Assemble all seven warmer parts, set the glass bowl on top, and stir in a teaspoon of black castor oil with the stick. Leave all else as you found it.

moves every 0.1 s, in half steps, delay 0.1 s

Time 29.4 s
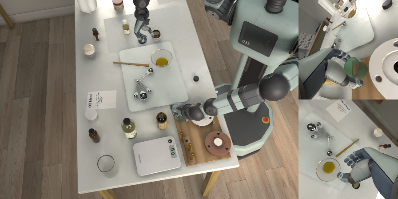C559 R480749487556583492417556502032t513517604i518561606m503561605r490562602e527648480 L514790405500600501569501428065t513499605i520421605m505423605r492466555e588701383

Lr500500501
Lt500501500i500501500m500499500r500500501
L502498499t500501500
Lt500499500m500502500
Lt500495500i500504500m500506500
Lt500492500i500507500m500509500
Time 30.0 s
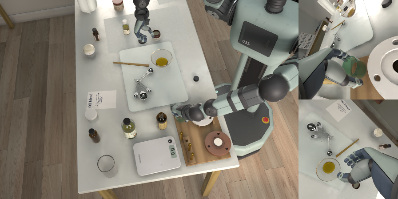C559 R480748487556583492417556502032t513517604i518561606m503561605r490562602e527648480 L514790405500600501569501428062t513498605i520422606m505424605r492466556e588702383

Lt500490500i500510500m500505500
Lt500496500i500504500m500505500
Lt500502500i501500500
Lt500497500i500501500m500502500r500500499
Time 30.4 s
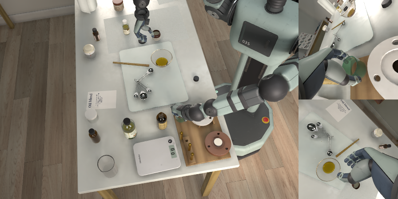C559 R480748487556583492417556502032t513517604i518561606m503561605r490562602e527648480 L514790405500600501569501428050t513492605i520429606m505431606r492466556e588702383

Lt501491499i500503499m500503499r500500498
Lt501487499i499505500m500504499r500500497
hold
Lt500488499i499507500m500507499r500500498
Lr500500498
Lr500500498
L503496501r500500498
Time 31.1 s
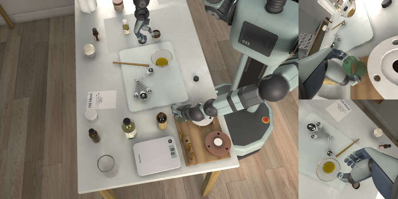C559 R480748487556583492417556502032t513517604i518561606m503561605r490562602e527648480 L514790405500600501569501428047t513490605i520430605m505432605r492466552e588702383

L503488501
L502476499r500500498
L506456498500498500500
L512442493500494500500
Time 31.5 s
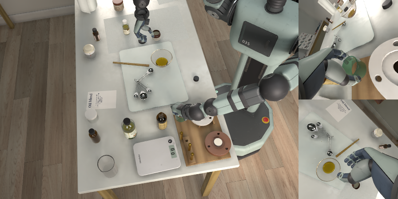C559 R480749487556583492417556502032t513517604i518561606m503561605r490562602e527648480 L514787405500600501570501428047t513490605i520430605m505432605r492466550e589698383

L528448478500482500500r500499498
L544464465500472500500
L553482455500466500500e556472461
L556492452500462500500e557482460
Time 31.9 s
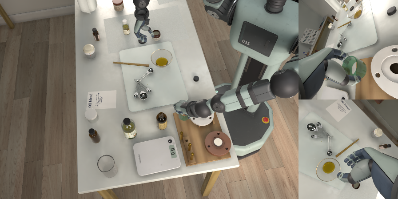C559 R480748487556583492417556502032t513517604i518561606m503561605r490562602e527648480 L520778399500600500579501439047t513490605i520430605m505432605r492465547e599689377

L556498452500462500500r500499499
L555498455499462498500
L555500455499460498500
L556500452500460500500
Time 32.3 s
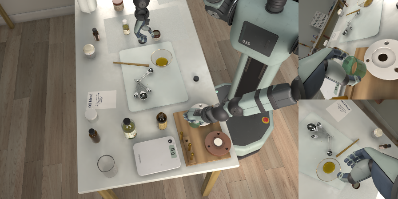C559 R480748487556583492417556502032t513517604i518561606m503561605r490562602e526648480 L532778389500600500593500463047t513490605i520430605m505432605r492464547e610685371

L556498452500462500500
L556498452500462500500
L557498454500462500500
L555500455500462500500
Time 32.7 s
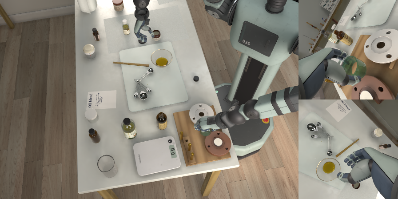C559 R480748487556583492417556502032t513517604i518561606m503561605r490562602e526648480 L543778379500600500600500491047t513490605i520430605m505432605r492464546e621683367

L550504459500466500500e544502487
L544510464500472500500e535512486
L527516476500482500500
L512518491500492500500
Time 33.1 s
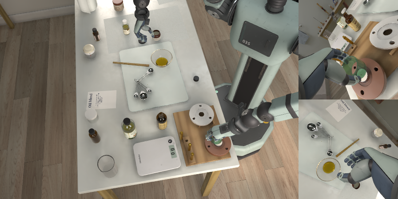C559 R480748487556583492417556502032t513517604i518561606m503561605r490562602e526648480 L553779371499600500599501513047t513490605i520430605m505432605r492464546e629684364

hold
L501502502
hold
hold
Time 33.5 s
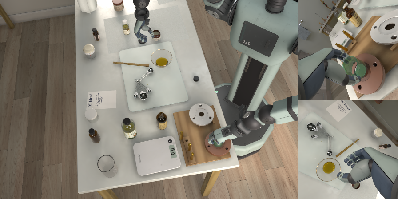C559 R480748487556583492417556502032t513517604i518561606m503561605r490562602e526648480 L553782370500600500599500515047t513490605i520430605m505432605r492464546e628685364

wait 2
L503500501
L504502500
L507506502
L507506502
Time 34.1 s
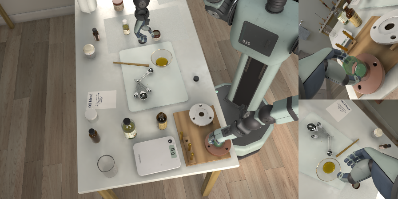C559 R480748487556583492417556502032t513517604i518561606m503561605r490562602e526648480 L553782370500600500599500515047t513490605i520430605m505432605r492464546e629685364

L506508500
L504508500
L503508501
L501508502
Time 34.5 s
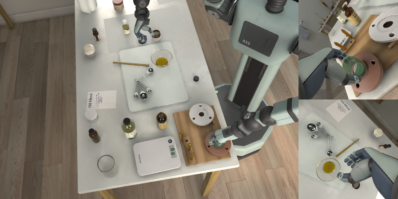C559 R480748487556583492417556502032t513517604i518561606m503561605r490562602e526648480 L554784370500600500599500515047t513490605i520430605m505432605r492464546e628687363

L500508500
L502508499
L503506501
hold
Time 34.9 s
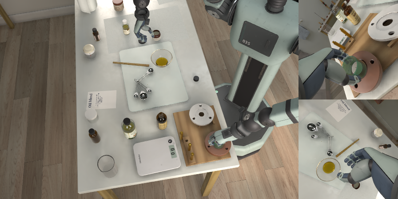C559 R480748487556583492417556502032t513517604i518561606m503561605r490562602e526648480 L554786370500600500599500515047t513490605i520430605m505432605r492464546e628688363

hold
hold
hold
Lt499491499i500505500m500505499
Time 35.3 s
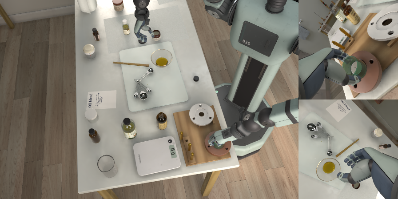C559 R480748487556583492417556502032t513517604i518561606m503561605r490562602e526648480 L554786370500600500599500515047t513490605i520430605m505432605r492464546e628688363

Lt500497500i500502500m500502500
Lt500501500i500499500m500499500
hold
Lt500501500i500499500m500499500
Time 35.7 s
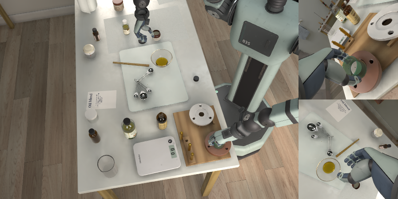C559 R480748487556583492417556502032t513517604i518561606m503561605r490562602e526648480 L554786370500600500599500515050t512492605i520429606m505431605r492464546e628688363

Li500499500m500499500
Lt500503500i500497500m500497500
Lt500505500i500495500m500494500r500501503
Lr500502505
Li500498500r500502506
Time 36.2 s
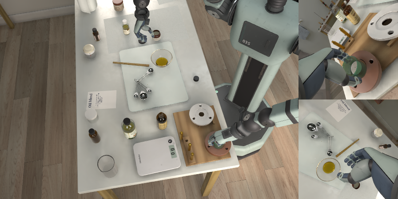C559 R480748487556583492417556502032t513517604i518561606m503561605r490562602e526648480 L554786370500600500599500515058t512496605i520425606m505426606r492465548e628688363

Lr500501505
L501492502r500500504
L501484502
L503472501
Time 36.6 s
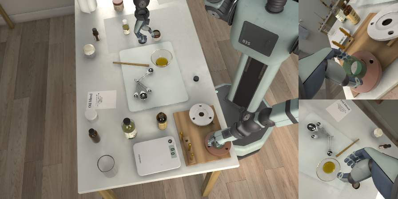C559 R480748487556583492417556502032t513517604i518561606m503561605r490562602e526648480 L554785370500600500599500515061t512497605i520424606m505424605r492466554e628687363

L502466499r500500501
L502470499
L503478501
hold
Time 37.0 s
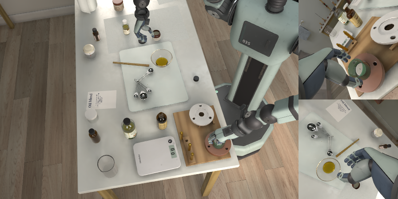C559 R480748487556583492417556502032t513517604i518561606m503561605r490562602e526648480 L554780370500600500599500515061t512497605i520424606m505424605r492466555e630683364

hold
hold
hold
L500490500t500499500i500501500m500502500
L497480499t500495500i500504500m500505500
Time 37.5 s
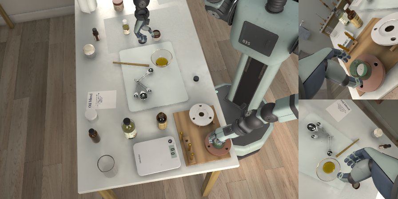C559 R480748487556583492417556502032t513517604i518561606m503561605r490562602e526648480 L554779370500600500599500515061t512497605i520424606m505424605r492466555e630682365

L489472494t500492500i500508500m500508500
L475470486t500490500i500510500m500510500
L450478470t500489500i500511500m500511500
L425490456t500490500i500510500m500505500
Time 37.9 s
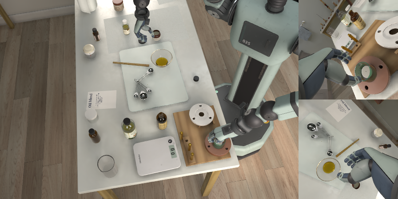C559 R480748487556583492417556502032t513517604i518561606m503561605r490562602e526648480 L550773368500600500599500515043t512489605i520433606m505434606r492466555e627680366

L412498451t500497500i500505500m500505500
L412498451t500497500i500503500m500504500
L424498459498500501500i500502499m500502499
L439498466t501493499i500505499m500503499r500500499
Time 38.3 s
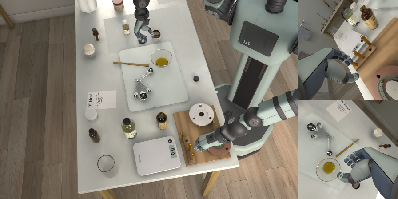C559 R479749487556583492417556502032t513517604i518561606m503561605r490562602e526648480 L532773358500600501599500515030t513482605i520440606m505441606r492466555e613685369

L458498476t500498500i500501500m500501500r500499500
L477498485t500497499i500501500m500502500r500500499
L491498493t500501500i500498500m500499500r500500501
Lt500501500m500499500
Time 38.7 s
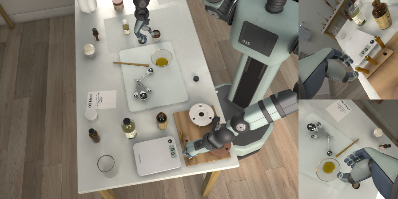C559 R480748487556583492417556502032t513517604i518561606m503561605r490562602e527648480 L524773353500600500599500516023t513478604i520443605m505442605r492466555e608688371

hold
hold
L505506502
L505516502
L505530502
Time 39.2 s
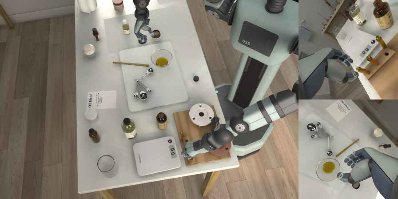C559 R480748487556583492417556502032t513517604i518561606m503561605r490562602e526648480 L524774353500600500599500516026t513479604i520441605m505441605r492466556e608689370

L503536501e495532493
L503532501
L504522500
L503510501
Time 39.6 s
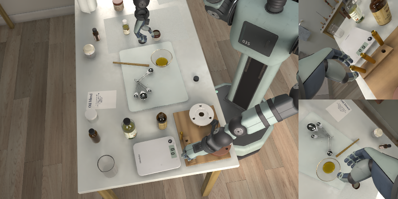C559 R480749487556583492417556502032t513517604i518561606m503561605r490562602e527648480 L524780353500600500599500516026t513479604i520441605m505441605r492466556e607694369

hold
hold
hold
Lt500497500i500502500m500503500
Lt500496500i500506500m500506500
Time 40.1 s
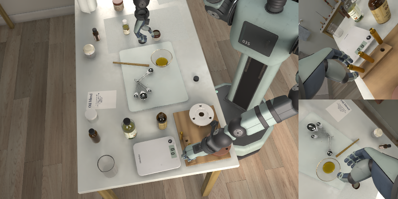C559 R480748487556583492417556502032t513517604i518561606m503561605r490562602e527648480 L524782353500600500599500516025t513479604i520442605m505442605r492466556e607694369

Lt500496500i500509500m500509500
Lt500496500i500504500m500505500
Lt500497500i500504500m500505500
Lt500497500i500503500
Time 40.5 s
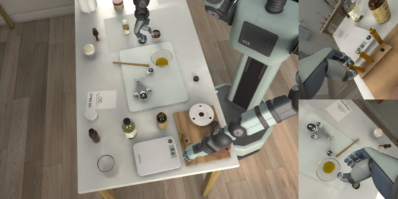C559 R480748487556583492417556502032t513517604i518561606m503561605r490562602e527648480 L524781354500600500599500516013t513474604i520449605m505449605r492466556e607694369

Lt500496500m500502500
Lt500498500i500501500r500500499
Lt500494498i499502499m500502499r500500498
Lt501494498i499503499m500503499r500500497
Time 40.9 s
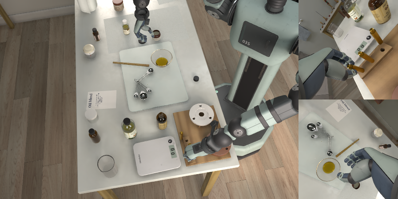C559 R480748487556583492417556502032t513517604i518561606m503561605r490562602e527648480 L524781354500600500599500516009t513472604i520450605m505452605r492466555e607694369

Lt501492498i499505499m500504499
Li499506498r500500498
Lt501492498i499507498m500504499r500500498
Lr500500498
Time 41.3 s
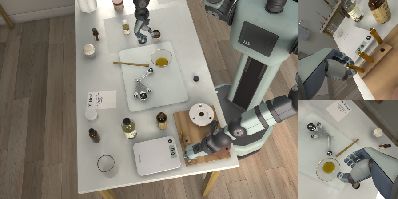C559 R480748487556583492417556502032t513517604i518561606m503561605r490562602e527648480 L524781354500600500599500516007t513472604i520451605m505454605r492466552e607694369

Li499505499m500503499r500500498
L503494501t501494498i499504499m500502499r500500498
L503486501t501495499i499503499m500501500r500499498
L502474499t501496499
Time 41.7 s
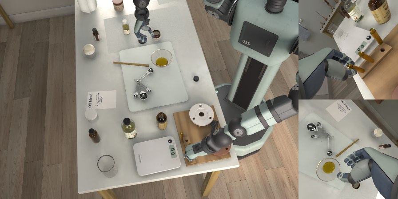C559 R480748487556583492417556502032t513517604i518561606m503561605r490562602e527648480 L524781354500600500599500516007t513472604i520450606m505454605r492466550e607694369

L502462499m500501499r500499500
L505446502i500503499r500500501
L511432506t501496499
L531434518501500502500m500501500r500500501
